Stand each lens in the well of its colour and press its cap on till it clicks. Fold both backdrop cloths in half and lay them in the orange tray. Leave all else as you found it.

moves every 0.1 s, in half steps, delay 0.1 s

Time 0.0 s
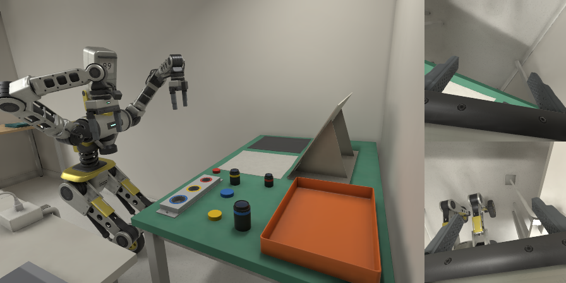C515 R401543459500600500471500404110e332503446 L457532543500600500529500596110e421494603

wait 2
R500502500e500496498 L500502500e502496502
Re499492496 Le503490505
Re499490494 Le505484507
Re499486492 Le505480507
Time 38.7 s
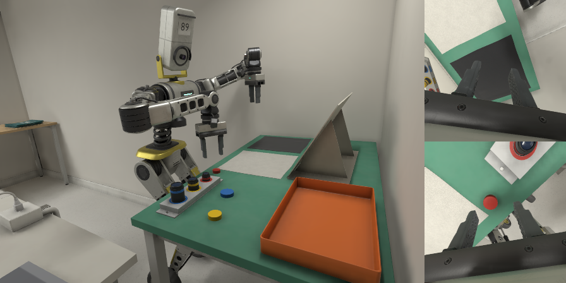C515 R496573471500600499408500461057e445524421 L548532539500600500466500594045e547492610

hold
hold
hold
hold
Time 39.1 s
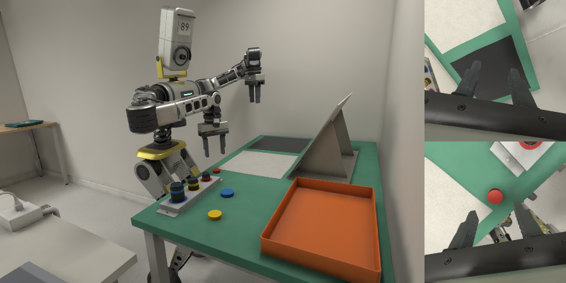C515 R497573473500600499408500461057e447524421 L548532539500600500466500594045e547492610

R500518500
R500540500502500500500
R500558498e494514501
R500566498e494518501
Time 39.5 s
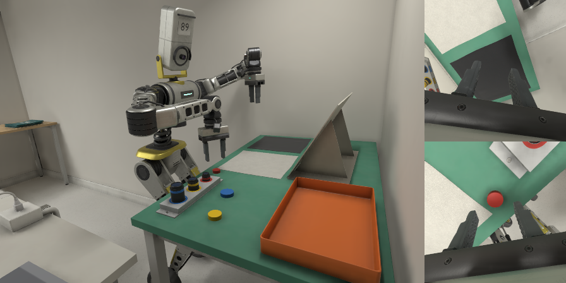C515 R497581473500600500408500461057e446527422 L548532539500600500466500594045e547492610

R500558500
R500542500
R500522500
hold
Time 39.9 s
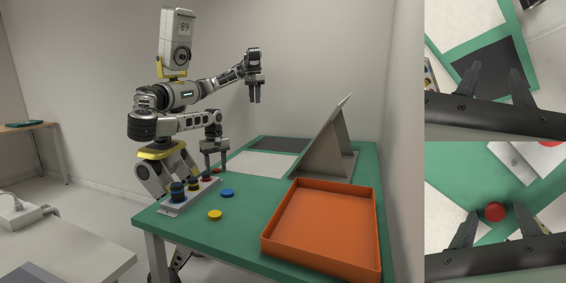C515 R497591473500600500408500461057e445530422 L548532539500600500466500594045e547492610

R500500500
R500500500500500500460
R500500500500500500460
R500500500500500500460
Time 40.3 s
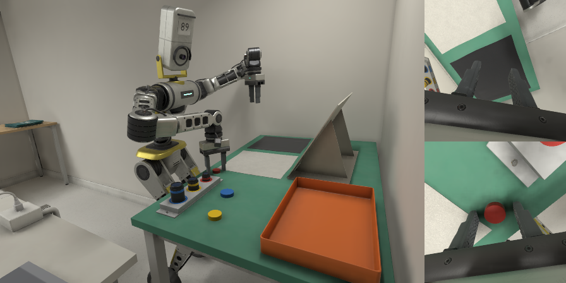C515 R497591473500600500408500461040e445530422 L548532539500600500466500594045e547492610

R500500500500500500469
R500496500
R498482498
R497464494
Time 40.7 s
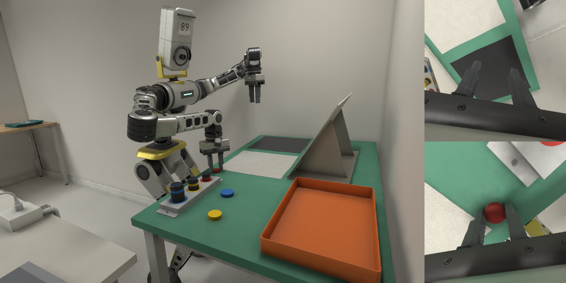C515 R497589473500600500408500461031e445530422 L548532539500600500466500594045e547492610

R493446479
R487434460
R481440437
R473458419
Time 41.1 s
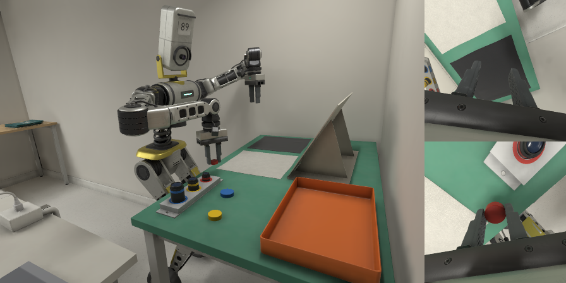C515 R495578466500600500408501461031e440525421 L548532539500600500466500594045e547492610

R471482415
R473500419
R480508439
R487508462
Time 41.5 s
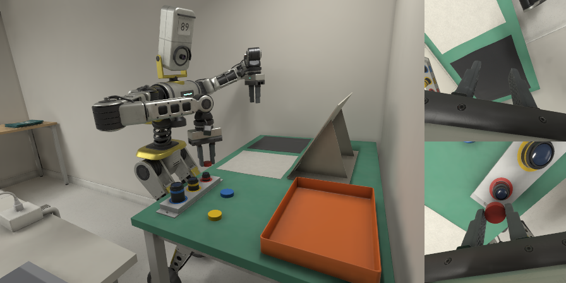C515 R489574448500600501408500461031e424521420 L548532539500600500466500594045e547492610

R495506481
R497502494
hold
hold
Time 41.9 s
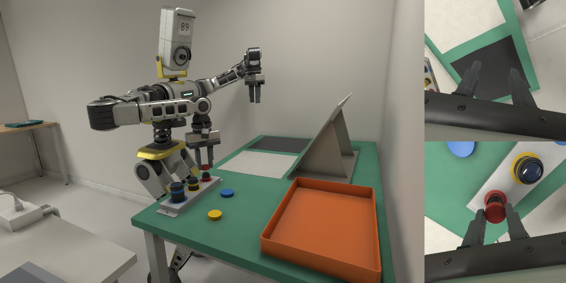C515 R488575444500600501408500461031e419520420 L548532539500600500466500594045e547492610

R502512502
R502524502
R500528500
R500522500
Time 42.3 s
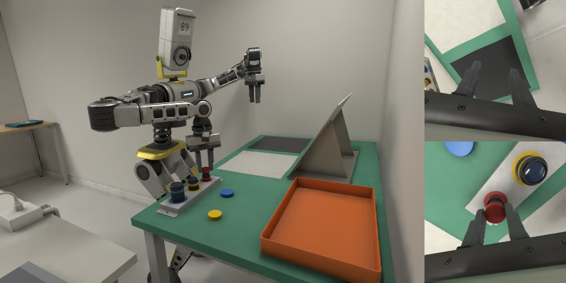C515 R488579445500600500408500461031e420521420 L548532539500600500466500594045e547492610

R500514500
R500504500500500500513
hold
hold
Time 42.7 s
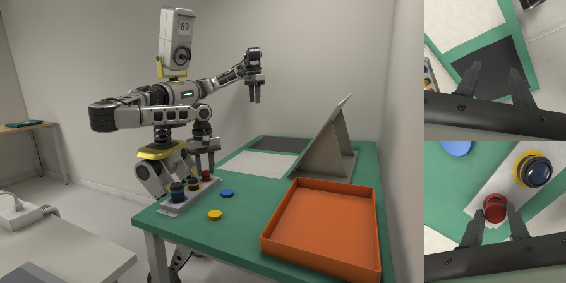C515 R488581445500600501408500461044e420521420 L548532539500600500466500594045e547492610

hold
R500498500
R500486498
R500476498
R500480500
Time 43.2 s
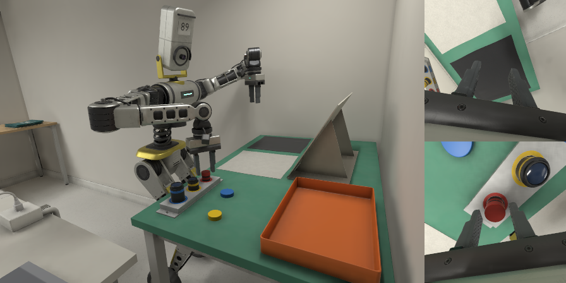C515 R488579444500600501408500461044e420521420 L548532539500600500466500594045e547492610

hold
R500498500
R500498500500500500470
hold
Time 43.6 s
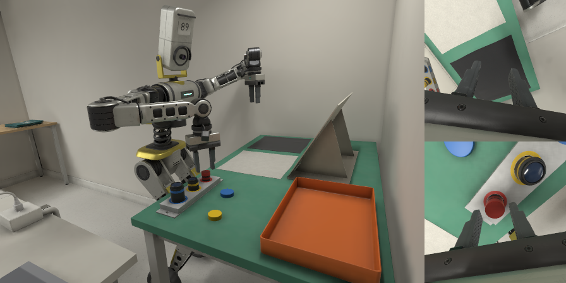C515 R488577445500600501408500461030e420521420 L548532539500600500466500594045e547492610

hold
hold
R500502500
R500508500
R500514500
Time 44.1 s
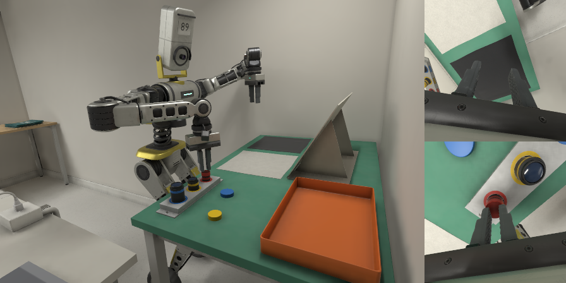C515 R488577445500600500408500461014e420521420 L548532539500600500466500594045e547492610

R500518500
R500520500
R500526500
R500532500
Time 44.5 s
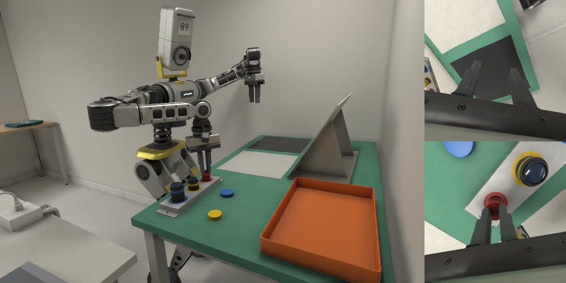C515 R488579445501600500408501461014e420521420 L548532540500600500466500594045e547492610

R500532500
hold
hold
R500510500
R500490498502500500506
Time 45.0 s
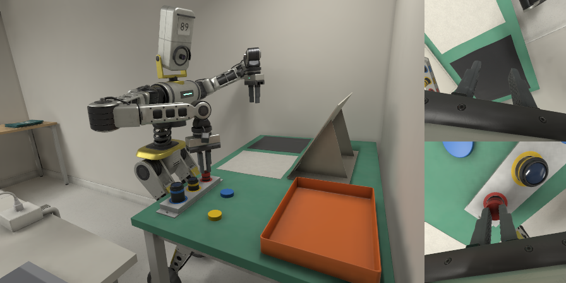C515 R488579445500600500408500461014e420521420 L548532539500600500466500594045e547492610

R502480484500500500500
R505478464500500500516
R509480439500500500500
R510478417500500500516
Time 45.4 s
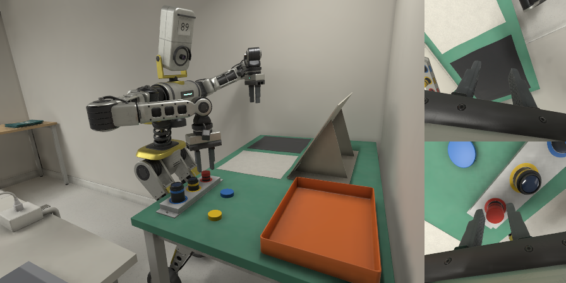C515 R489575437500600501408500461035e419520420 L548532539500600500466500594045e547492610

R512478403
R512484397498500500505
R512492397e515492496
R512498397498500500504
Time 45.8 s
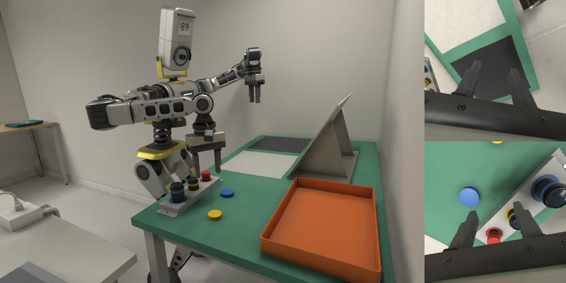C515 R492571414500600501408500461056e420519420 L548532539500600500466500594045e547492610

R514504401
R513512409
R510512431
R506508456
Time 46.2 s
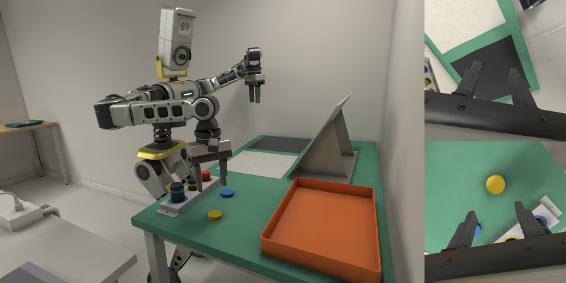C515 R495573395500600501408500461060e427520420 L548532539500600500466500594045e547492610

R503504478
R501502494498502500503
R500502500
hold
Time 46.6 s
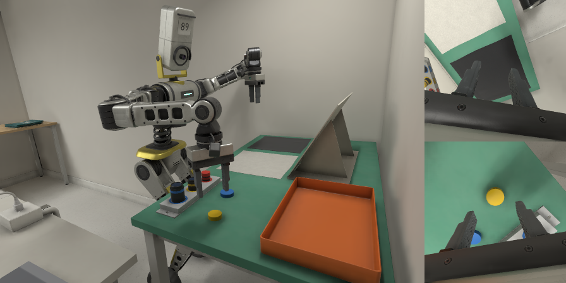C515 R495573392500600500408500462063e428520419 L548532539500600500466500594045e547492610

hold
hold
R500520500
R500540500500498500500
R500558500
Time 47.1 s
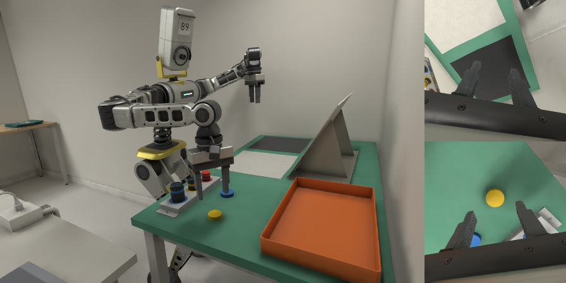C515 R495578392500600500408500461063e428521420 L548532539500600500466500594045e547492610

R500566500
R500558500
R500542500
R500522500500500500500
